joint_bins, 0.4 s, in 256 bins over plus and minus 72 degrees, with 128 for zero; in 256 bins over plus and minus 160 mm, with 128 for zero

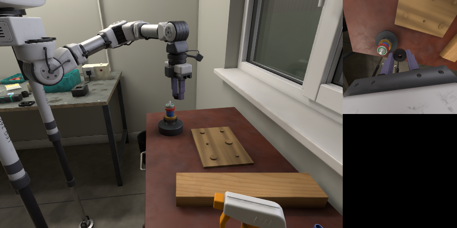R joints -44 106 86 103 73 90 -84, 725 -78 186, 1 0 -100, 41 -91 0, 33. Torso joints 613. Base. Camera 616 -787 450, 10 90 -43, 99 -13 -3

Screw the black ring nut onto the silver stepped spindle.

112 127 128 139 129 125 123 1 128 128 128 128
